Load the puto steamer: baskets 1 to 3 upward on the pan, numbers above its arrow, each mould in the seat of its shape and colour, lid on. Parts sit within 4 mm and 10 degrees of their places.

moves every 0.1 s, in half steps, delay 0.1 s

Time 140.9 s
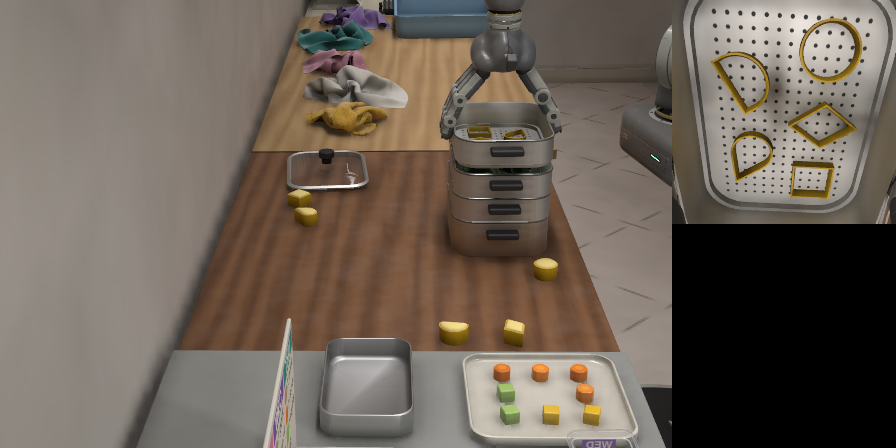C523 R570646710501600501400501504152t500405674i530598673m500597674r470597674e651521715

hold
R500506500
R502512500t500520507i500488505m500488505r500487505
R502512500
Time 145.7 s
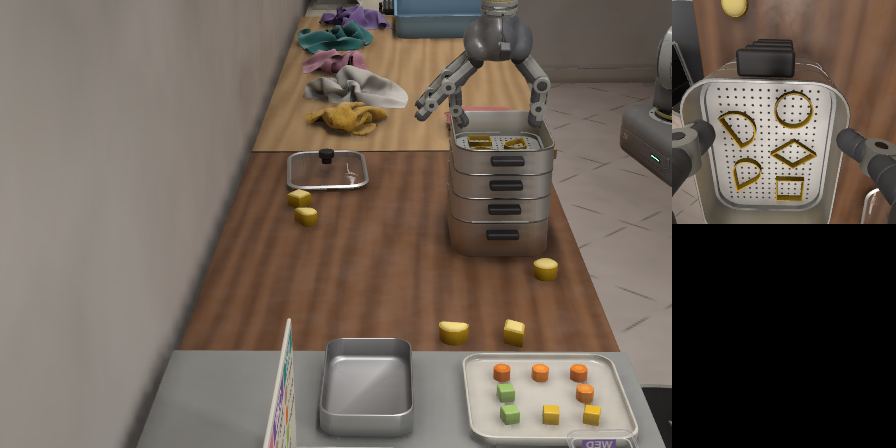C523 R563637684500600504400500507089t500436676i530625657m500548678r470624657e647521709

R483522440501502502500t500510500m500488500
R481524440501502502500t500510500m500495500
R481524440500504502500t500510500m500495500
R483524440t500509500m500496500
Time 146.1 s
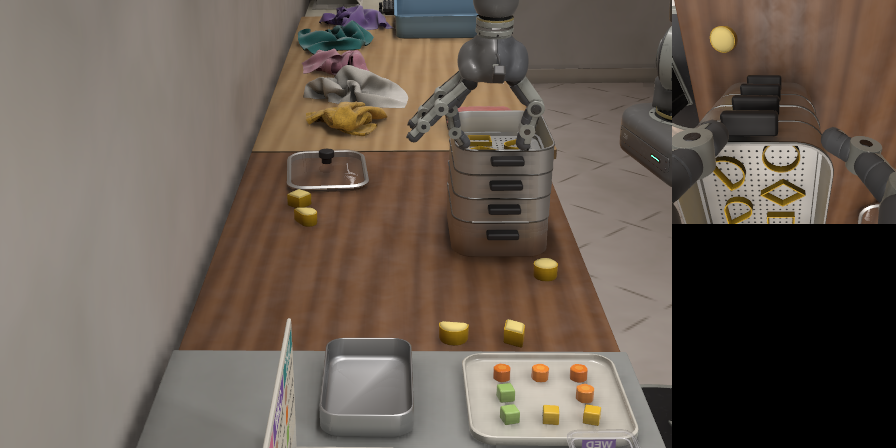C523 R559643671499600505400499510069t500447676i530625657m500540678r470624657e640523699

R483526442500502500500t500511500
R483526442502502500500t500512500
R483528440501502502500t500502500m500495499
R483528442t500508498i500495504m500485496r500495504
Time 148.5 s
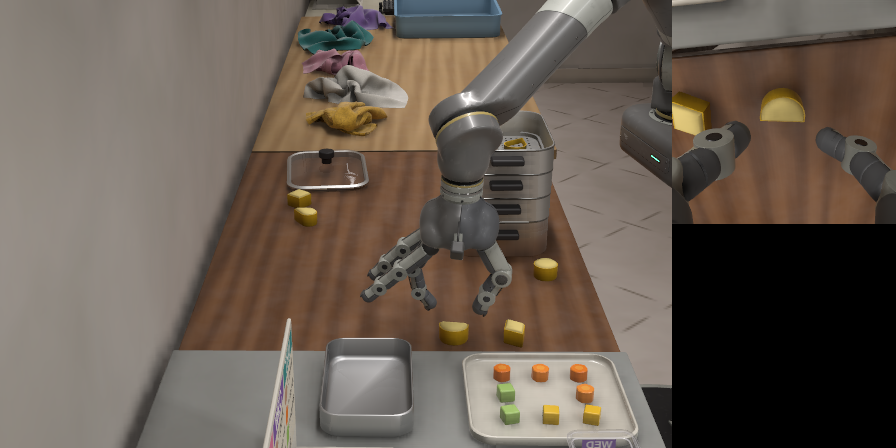C523 R540682608498599511402496518052t500461676i530625657m500536678r470624657e612561645

R500502500
hold
hold
R500512500500502500500
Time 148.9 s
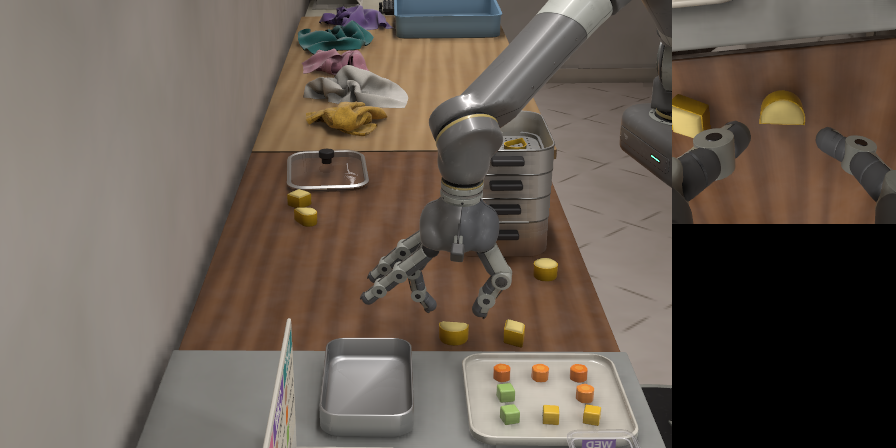C523 R540682608498599511402496518052t500461676i530625657m500536678r470624657e612561645

R500526500
R500532500500502500500t500504499i500498501m500495499r500498502
R500532502t500504500i500499500m500497500r500501500
R500522502t500510500i500501499m500496500r500501500
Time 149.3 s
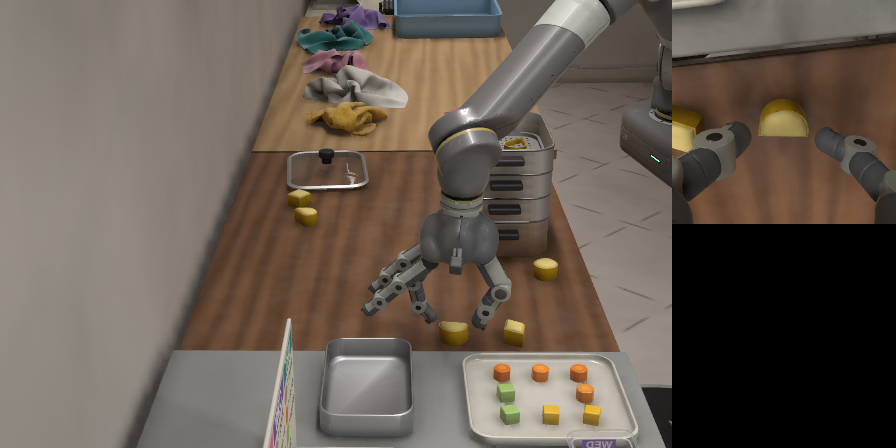C523 R540689608498599511402496520047t500463676i530623658m500534677r470624657e610564644

R500514500t500504500m500496500
R500506500t500505500m500496500
Rt500501500m500499500
Rt500504499i500495504m500495499r500498502
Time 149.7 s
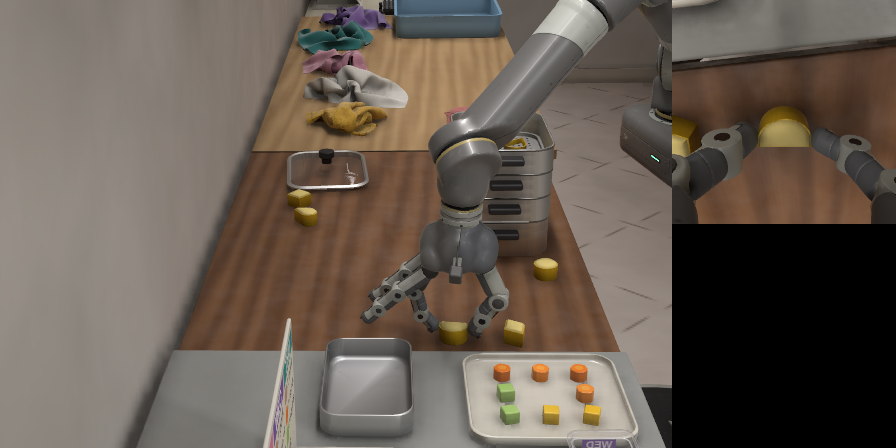C523 R540691607498599511402496520041t500468676i530625656m500532678r470624658e610565643

Ri500493506r500495504
R501498502t500504499i500493506m500494499r500493506
R504480511500502500500t500504499i500492506r500493505
R509460523500506500500i500492506r500493505
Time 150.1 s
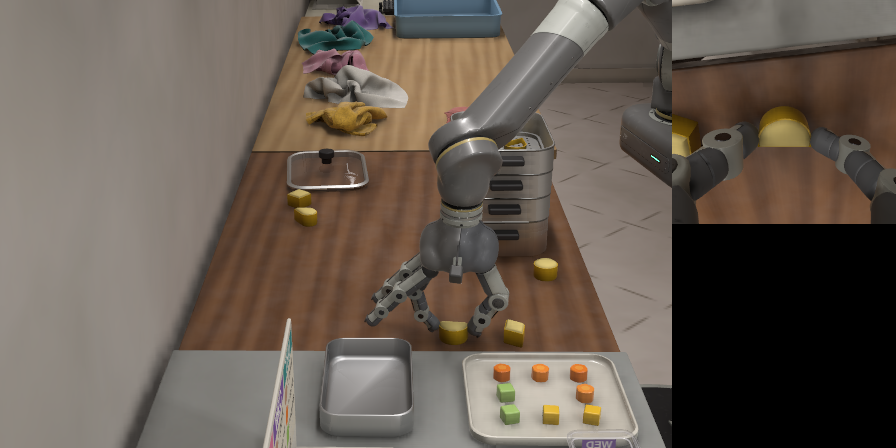C523 R540689608498599511402496520040t500468676i530617663m500531678r470617664e610564644

R520434546500514500500i500492506
R531418567500520500500i500492505r500493505
R534412580500522500500
R535416585500524498500
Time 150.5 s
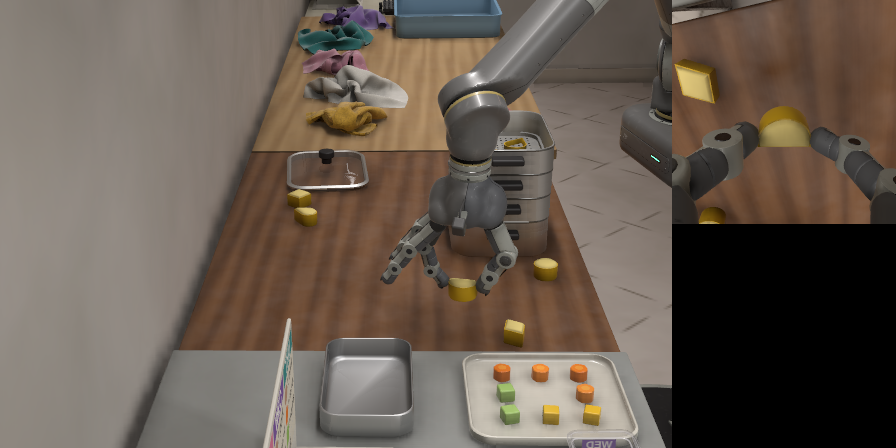C523 R546672622499599510406495533040t500468676i530607670m500531678r470609669e619548654

R536420589502524499500i500497501
R538420589502524499500
R540422592502526499500
R539426594502526499500
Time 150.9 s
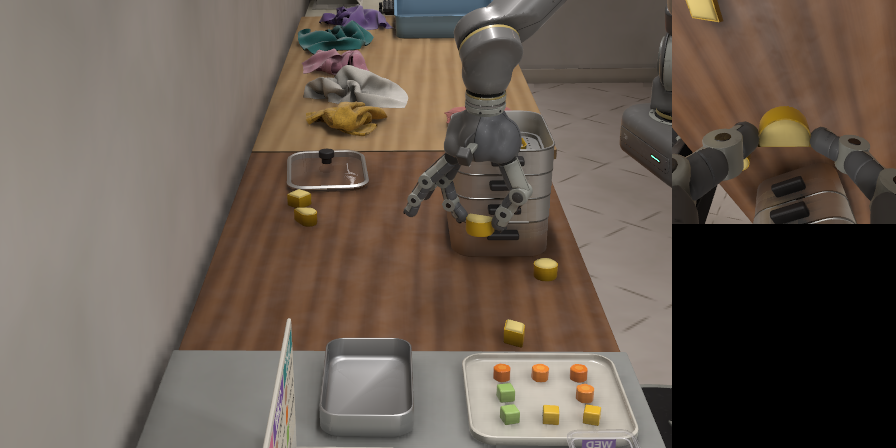C523 R554655642501599510414495551040t500468676i530604671m500531678r470608670e630534671

R541430594502526499500
R542432599502528499500
R544436601502528499500
R543442603501528496500
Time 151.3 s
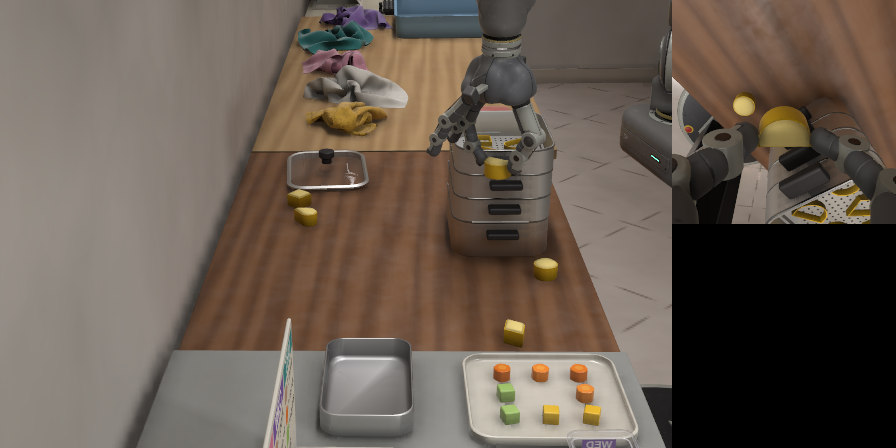C523 R564640663503599510427495568040t500468676i530604671m500531678r470607670e641524693

R545450605501530496500
R546460608502530499500
R546482610502530499500
R543510605502530499500e535504585
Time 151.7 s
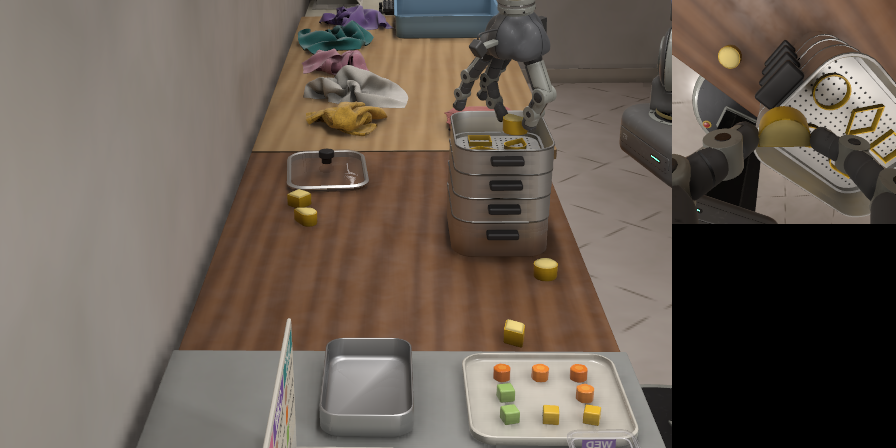C523 R574632687505600508444496583040t500468676i530604671m500531678r470607670e652521719

R533546578502522499500e515504541
R521568548502514499500e496500493
R509562523504508499500e484498472
R502542509
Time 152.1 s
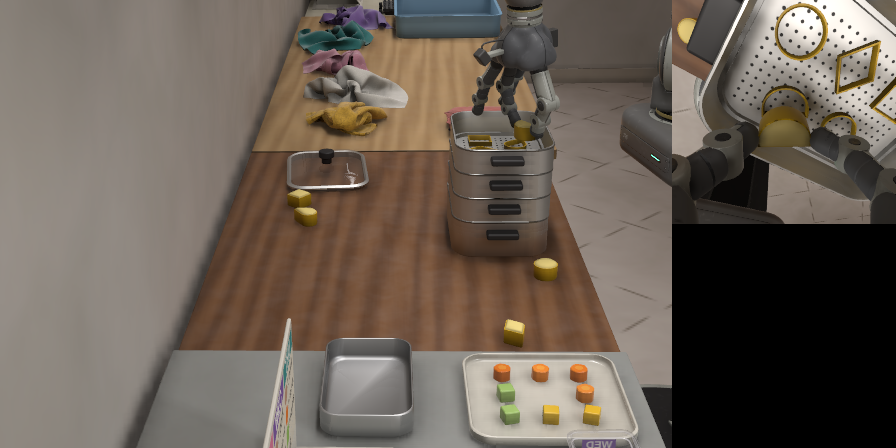C523 R579645699507599508455496589040t500468676i530604671m500531678r470607670e653522722

R501520504
hold
hold
hold
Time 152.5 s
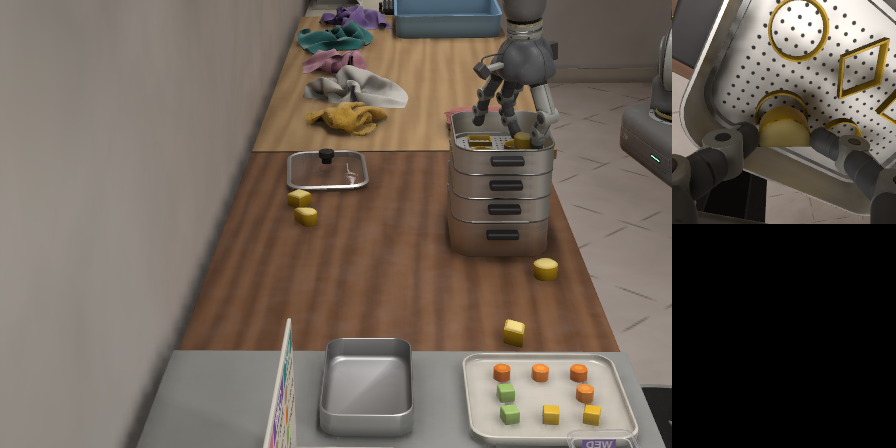C523 R580647700507599509455495589040t500468676i530604671m500531678r470607670e651521720

R499508498500502500500
R499516496t500503500i500502499m500496499r500501499
R499520498i500504498r500502498
R500518500t500502500i500505497m500497499
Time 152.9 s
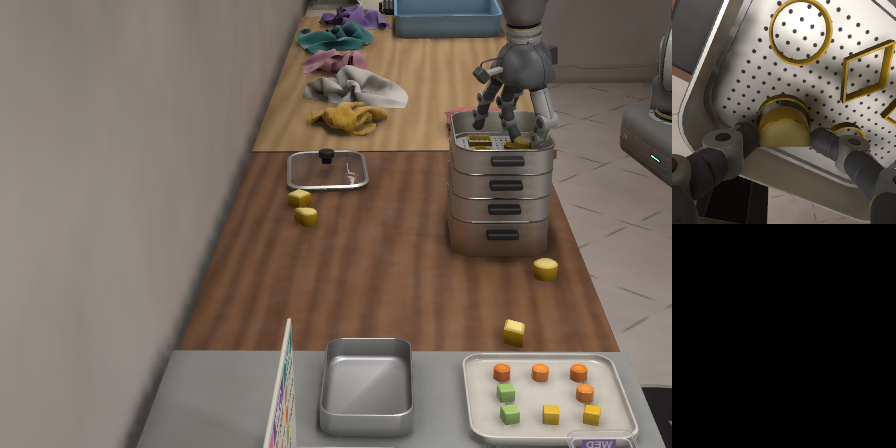C523 R579650699507599509456495590040t500468676i530606670m500531678r470608670e650521716

R500512500i500505497r500503498
R500508500m500498500
R500506500t500501500i500499501m500499500r500500501
Rt500499500i500497502m500501500r500498501
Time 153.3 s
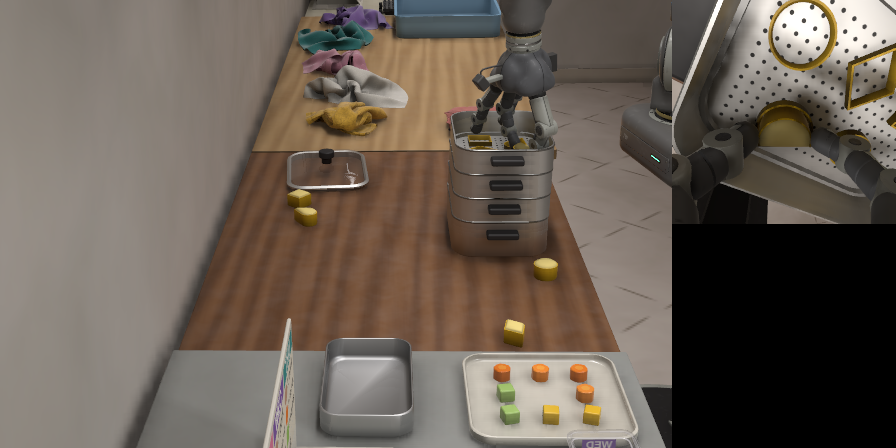C523 R579652699507599509456495590041t500468676i530610668m500532678r470611668e648521714

Rt500498500m500502500
Rt500497500m500502500
hold
Rt500497500i500507496r500507496
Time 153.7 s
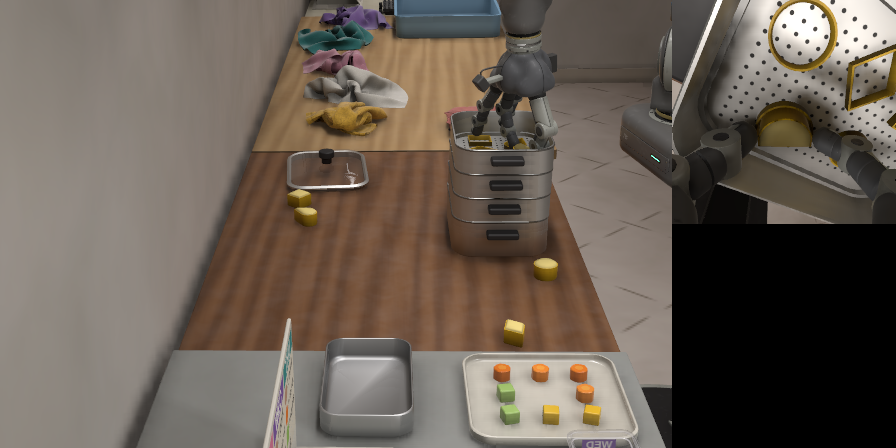C523 R579652699507599509456495590045t500465676i530607669m500534678r470608669e649521714

R500498500i500512492r500511492
R500480498i500513491r500511491
R501456494500494502500t500499500i500510492m500501500r500509493
R506430477500478502500r500506495
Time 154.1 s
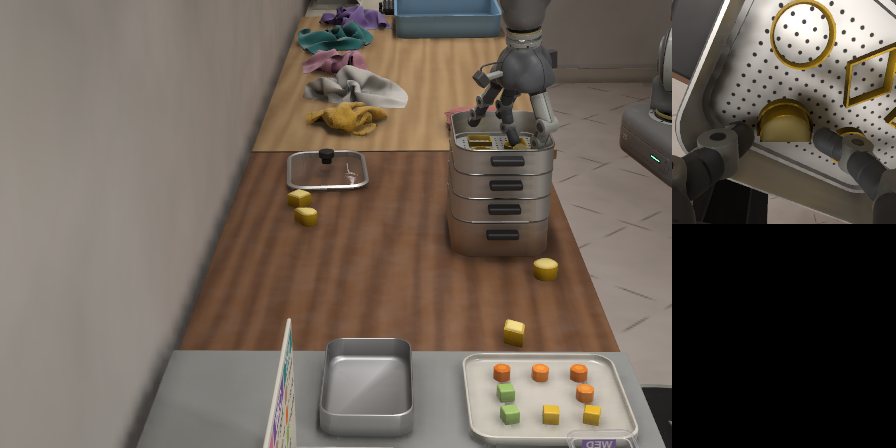C523 R579647698506599509454495589047t500464676i530621660m500534678r470621660e652521719

R507416454500458502500i500503497r500503497
R508436434497442503500i500502498e514508546
R510470422497430503500r500505496e496504524
R511502418497426503500r500505496e486500499
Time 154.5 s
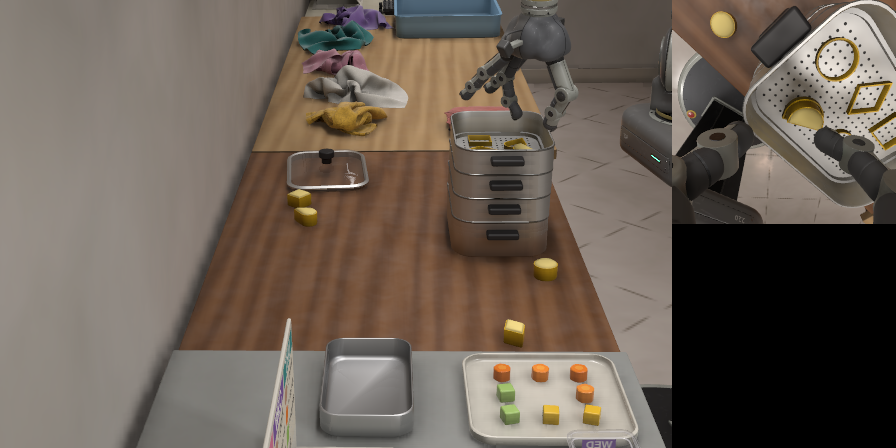C523 R581634685499600508422494562048t500463676i530624657m500535678r470620661e655523730

R511528418495426503500e480496479
R511556420493428502500
R510578424493432502500
R508596440493446502500
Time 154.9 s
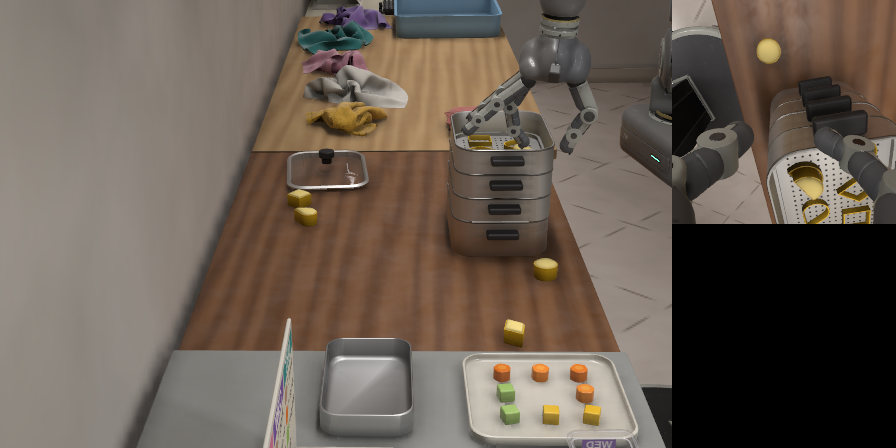C523 R584648665494600503400493506048t500463676i530624657m500535678r470625657e650522719

R506604456493460502500
R504602476496478501500
R500596492496492501500
R498588500
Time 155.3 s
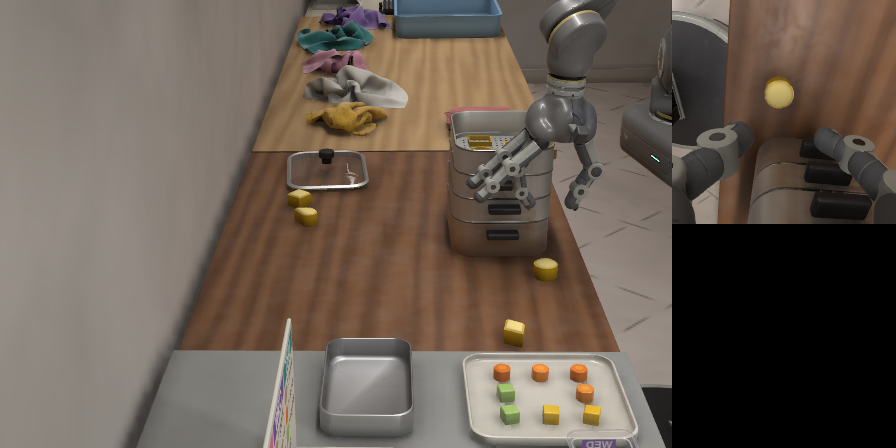C523 R584667660493600500401493491048t500463676i530624657m500535678r470625657e645523692

R499580504
R499564506
R499544506500502502500
R501522504
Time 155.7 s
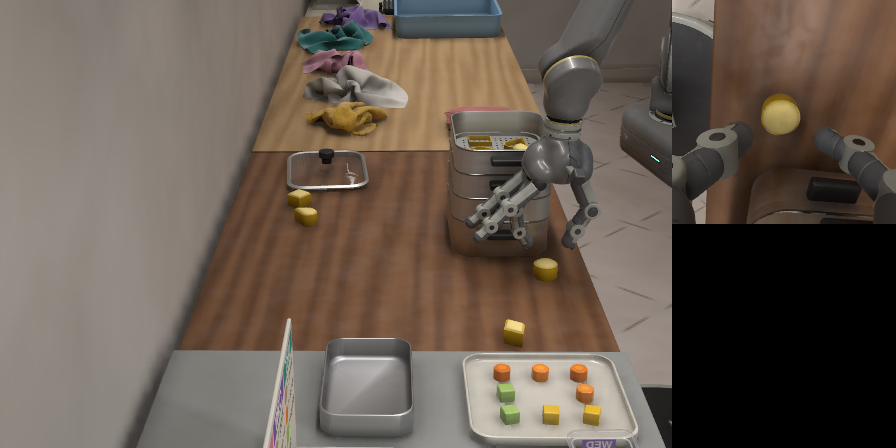C523 R584682661493600500401493491048t500463676i530624657m500535678r470625657e638528679

hold
hold
hold
R498514500500496500500
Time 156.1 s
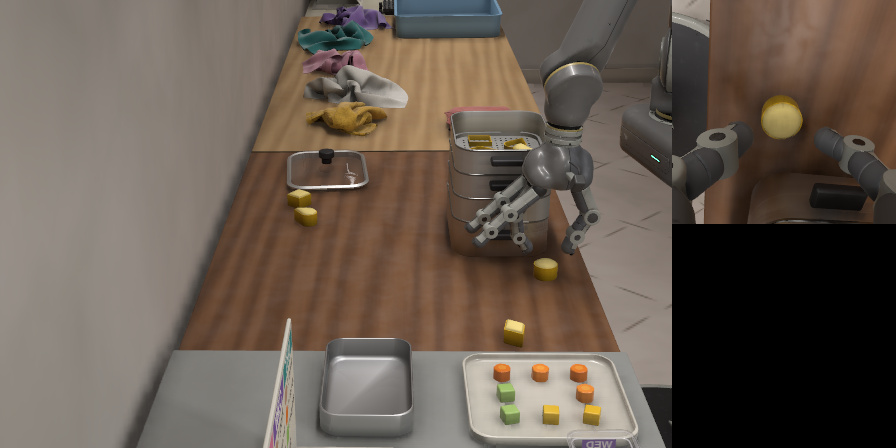C523 R584683661492600499401492491048t500463676i530624657m500535678r470625657e637528678

R498528500500494500500t500501500m500499500
R498532501t500504499i500497503m500494499r500498501
R500530502t500504500i500501500m500497500r500500499
R502522500498500500500t500505500m500495500r500501499
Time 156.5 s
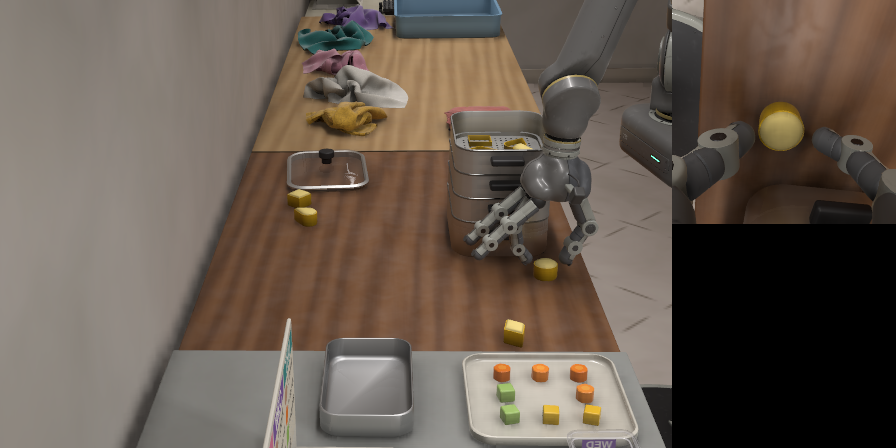C523 R584689661492600499401492489042t500466676i530624658m500531678r470623658e632532674

R500514500t500505500i500501499m500496500
Rt500505500m500495500
Rt500505500m500495500
R500500500t500502499i500501499m500497499r500498502
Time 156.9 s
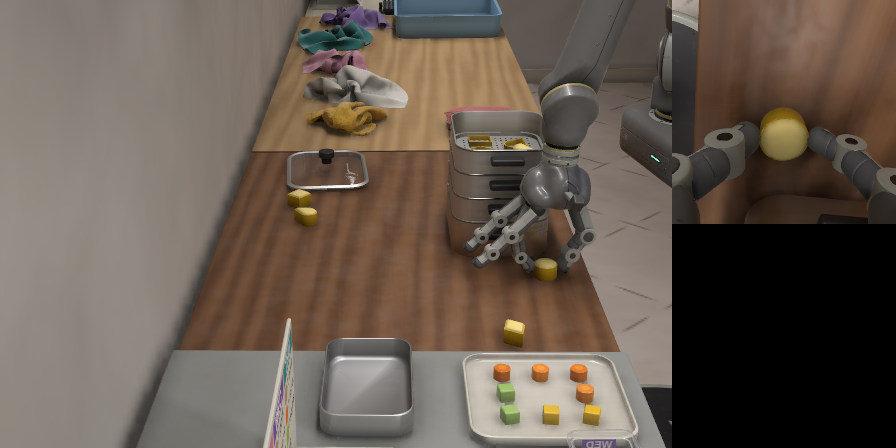C523 R584691661493600499401492489036t500470676i530623659m500529678r470625657e630532674

Rt500503499i500497502m500494498r500493506
R500498500i500495504r500493506
R500482500t500505499i500495504m500493499r500492506
R500460500i500498502r500492506
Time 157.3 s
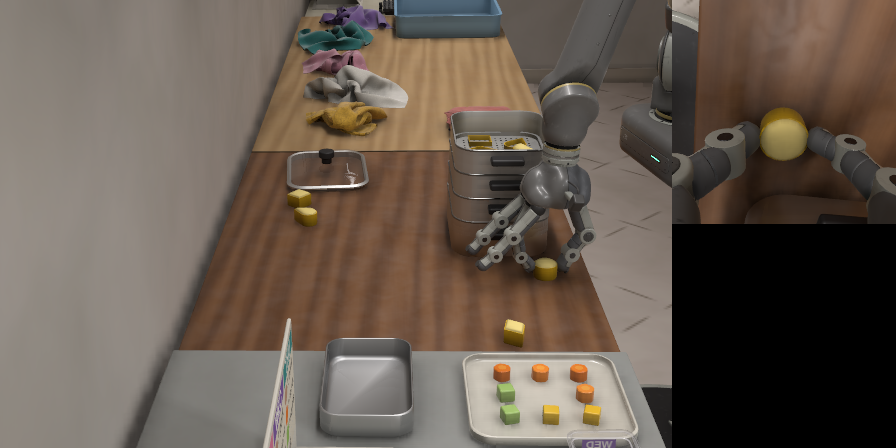C523 R584689661493600499401493489035t500470676i530614666m500528678r470618663e631531675

R500438500r500492506
R500424500i500500499m500493498r500492505e560470549
R500418500
R500418498i500497502r500495503
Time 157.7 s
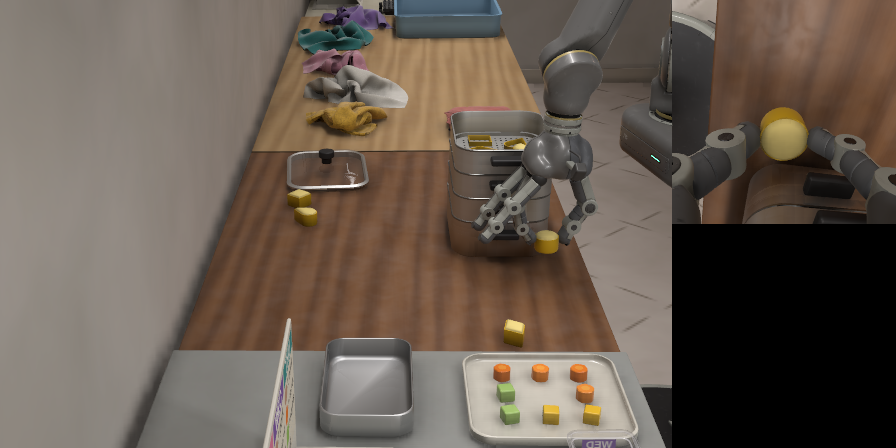C523 R584673661492600498401492489035t500470676i530613666m500528678r470608669e643525687

R500418500i500493505r500497502
R500418502
R494412507502504500500i500496502
R486404517502510500500
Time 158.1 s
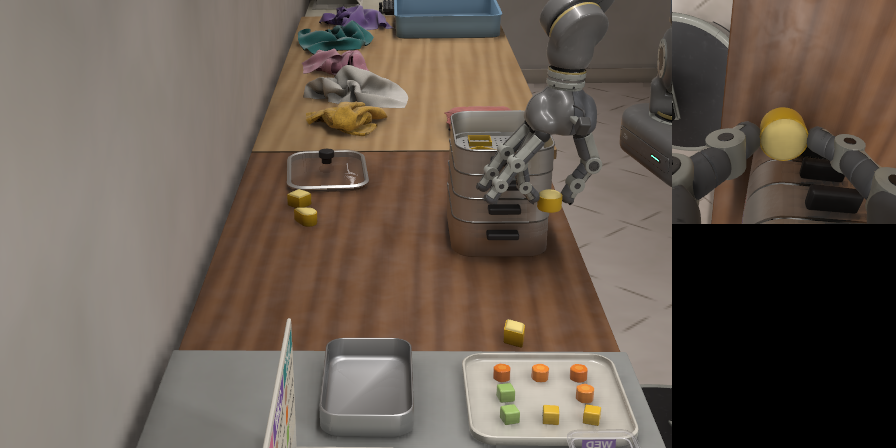C523 R584654662492600498401492490035t500470676i530606671m500528678r470605671e648521710

R475402537501522502500i500499500r500499500
R462406557501536504500i500498501
R450422572503546505500
R442442581502552507500e517506531
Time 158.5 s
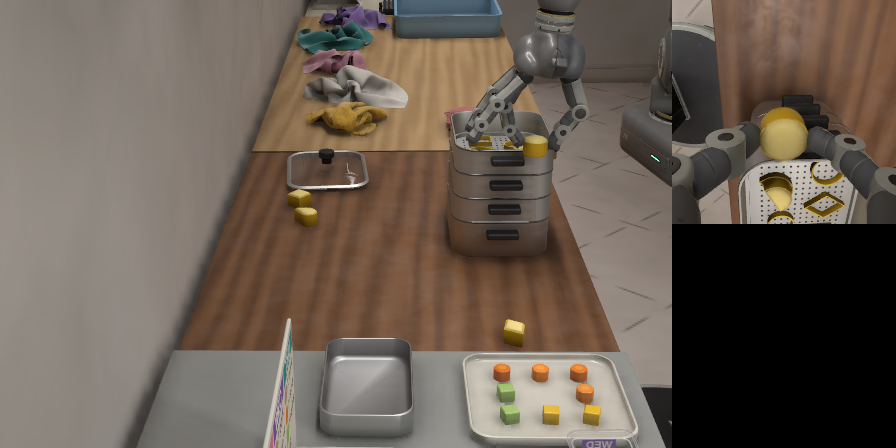C523 R574633676488599501403488520035t500470676i530605671m500528678r470604671e652523729

R439478584504554507500e507500504
R444512581504552507500
R457550560505540505500
R475574537503524503500
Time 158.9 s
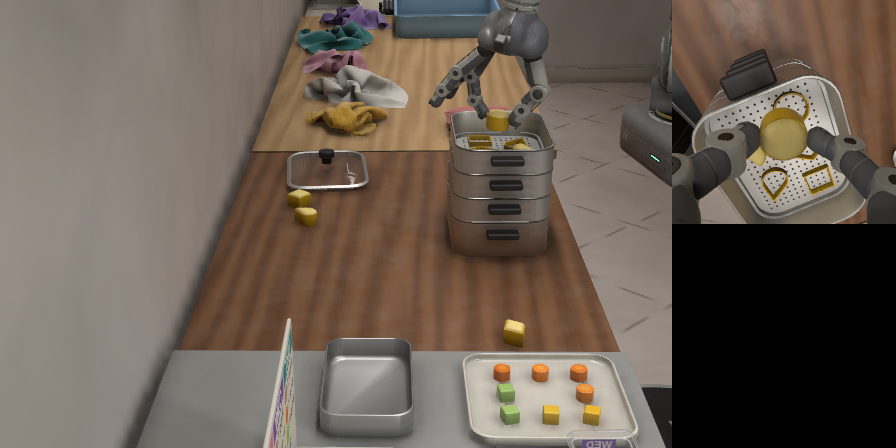C523 R564636690486599507414484549035t500470676i530604671m500528678r470604671e652522724

R485564519501512502500
R494542509
R500520502
hold
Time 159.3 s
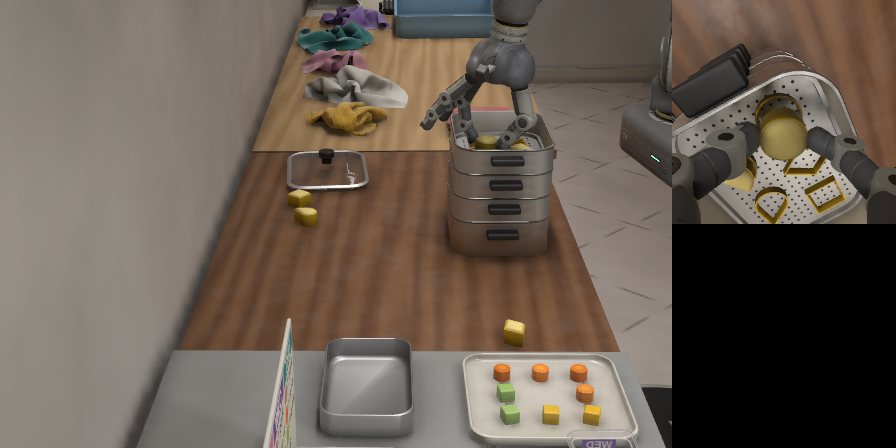C523 R562646693486599508417484554035t500470676i530604671m500528678r470604671e648521714

R500500500
hold
R500502500
R500510500501502502500t500504499i500502499m500495498r500502499
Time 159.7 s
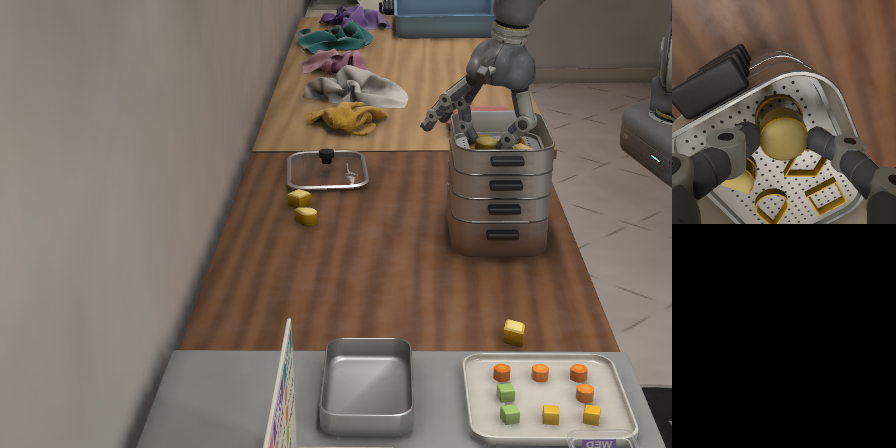C523 R562647693485599508417483553035t500470676i530604671m500528678r470604671e648521714

R502516500t500503499i500503498m500495499r500504498
R502518500i500505497m500496499r500505497
R500516500i500505497r500505497
R498514500i500505497r500505497
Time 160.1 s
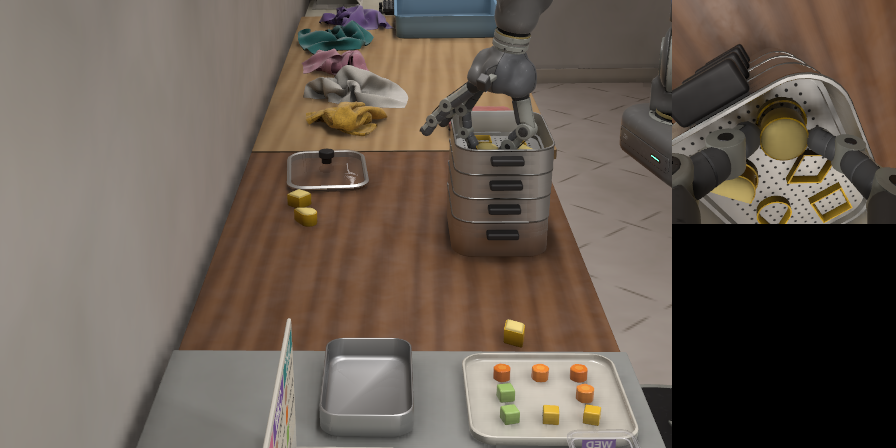C523 R562651693485598509418482554035t500470676i530610668m500528678r470609668e647521711

R500510500t500502499i500503498m500497499r500503498
Rt500501500i500499500m500499500r500499501
R500502500t500499500i500497502m500501500r500497502
R500502500t500498500m500502500
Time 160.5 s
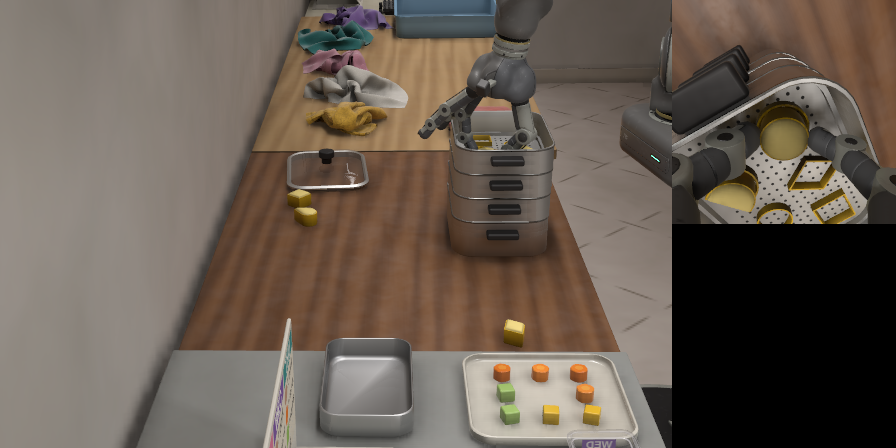C523 R562652693484598509418482554037t500469676i530609668m500530678r470609669e646521709

Rt500496500m500503500
Rt500497500
hold
R500496500i500506496r500506496
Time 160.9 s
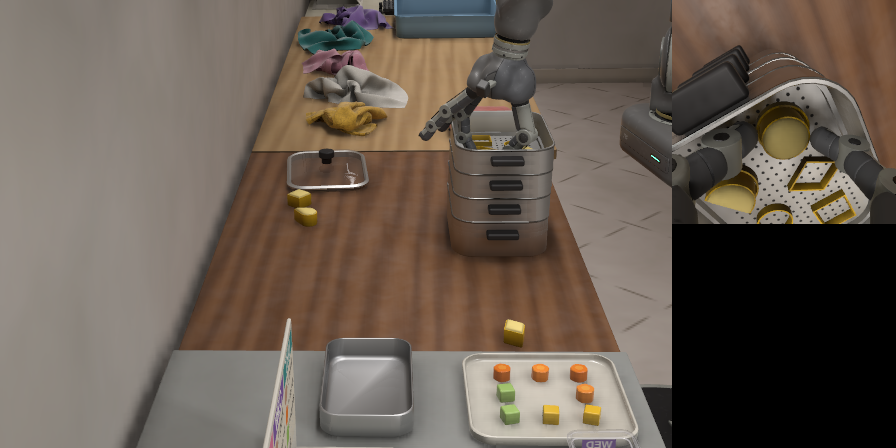C523 R562652693484598509418482554043t500466676i530608669m500532678r470609669e646521709

R500480498i500511492r500511492
R499458494t500501500i500515488m500498500r500515489
R500434475498496500500t500502499i500508494m500496499r500508494
R500422451496494499500t500501500i500506495m500499500r500506495
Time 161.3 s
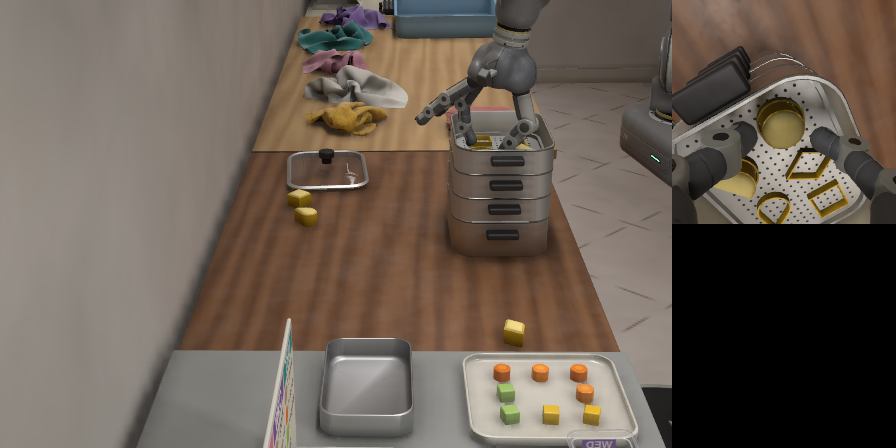C523 R562643690484598508417482553041t500467676i530622659m500531678r470623658e650521717

R501448420494490501500t500502499i500501500m500497499r500500499
R500484395492488500500t500501500i500502498m500499500r500503497
R501516385492486500500m500500501r500504496
R501536385490486500500m500501500r500503497
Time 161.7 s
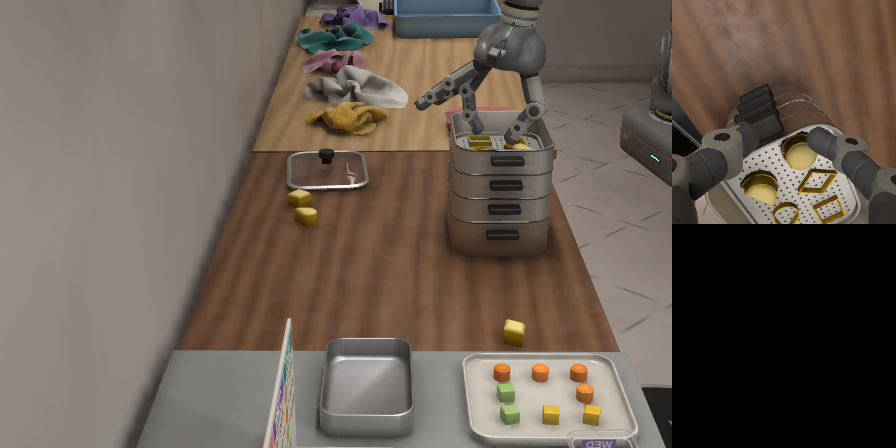C523 R562638669483599502413485547038t500468675i530624657m500529678r470621660e648521712

R501550391490486500500r500503497
R501558393490488500500e482514397
R500562397489488502500r500503497
R499566399489488502500
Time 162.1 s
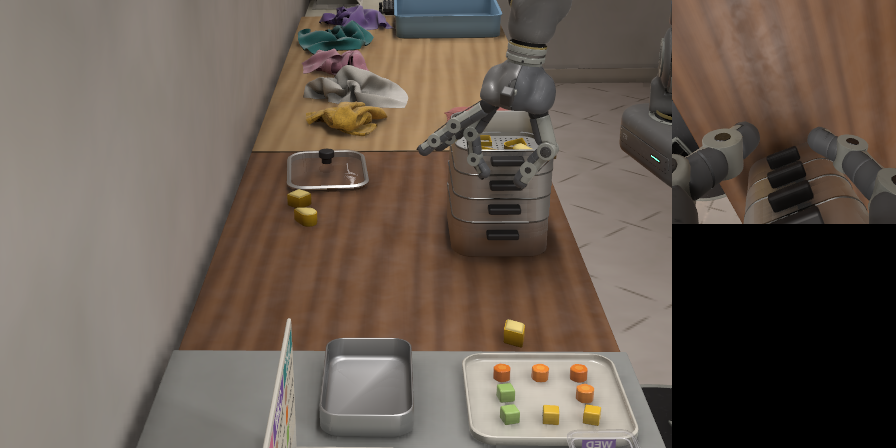C523 R563650645484599494409488539038t500468676i530625657m500530678r470620662e644524689

R501570403490488500500r500503497
R498572405490488500500r500503497
R500576407489488502500r500506494
R501578410489490502500r500507494
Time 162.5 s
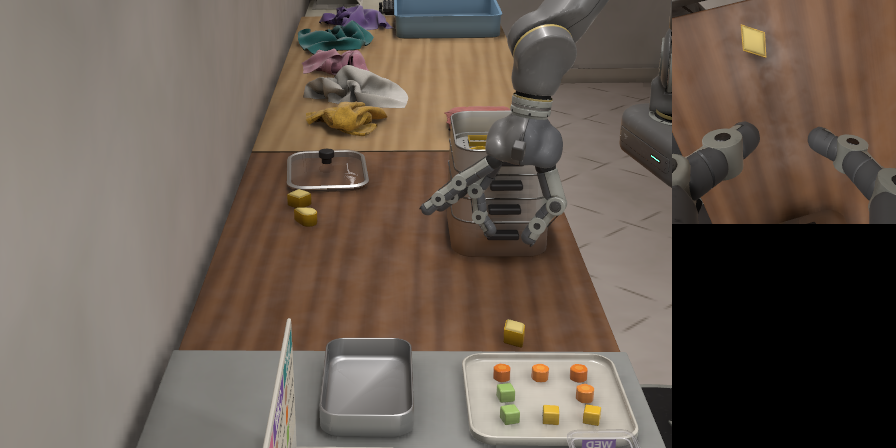C523 R563666623486598487405490531039t500468676i530625657m500530678r470618663e636532670

R499574418490490500500
R498568430492492500500r500505496
R499550452494494501500r500502498
R500532473r500501499
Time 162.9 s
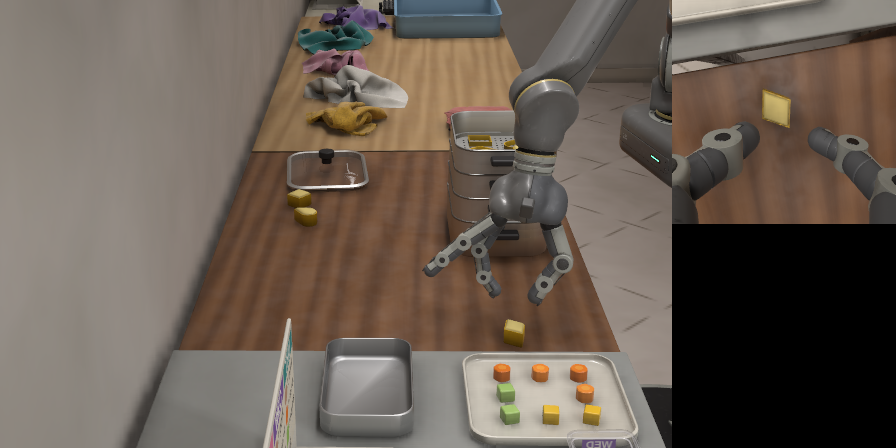C523 R563680608487597482404492526039t500468676i530625657m500530678r470624658e629541658

R500516490
hold
R500500500498500500500
hold
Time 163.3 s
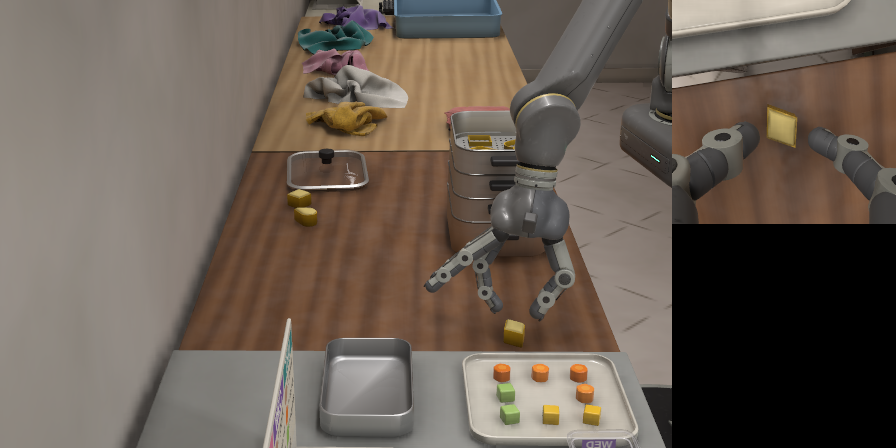C523 R563682606487597480404492525039t500468676i530625657m500530678r470624657e627542657

hold
R500514500
R498528501t500502500m500498500
R498534501i500498502m500496499r500498501
